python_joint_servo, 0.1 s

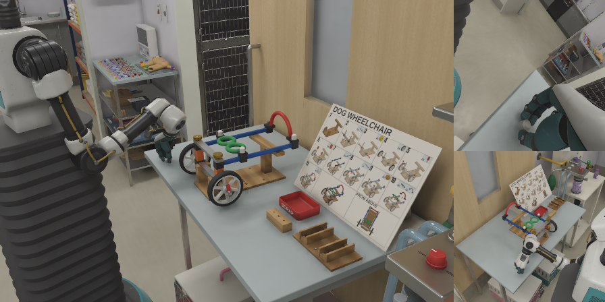R joints 7 0 107 37 -101 -78, 399 -128 16, 12 -1 -99, 6 100 0, 14, tips 15 33 125, 24 62 126, 7 60 126, -10 40 66, -21 39 60. Torso joints 436. Base. Camera -383 -1444 734, 58 70 -42, 76 -65 -5
arm.servo_j([0.121, 0.000, 1.863, 0.652, -1.770, -1.353])
arm.gripper.move(0.014)
arm.move_thumb(0.015, 0.033, 0.125)
arm.move_index(0.024, 0.062, 0.126)
arm.move_middle(0.007, 0.060, 0.126)
arm.move_ring(-0.010, 0.040, 0.066)
arm.move_little(-0.021, 0.039, 0.060)
torso.move(0.436)
base.move(0.000, 0.000, 0.000)

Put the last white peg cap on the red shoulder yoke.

arm.servo_j([0.120, 0.000, 1.861, 0.650, -1.769, -1.355])
arm.gripper.move(0.000)
arm.move_thumb(0.015, 0.035, 0.124)
arm.move_index(0.024, 0.055, 0.126)
arm.move_middle(0.007, 0.056, 0.125)
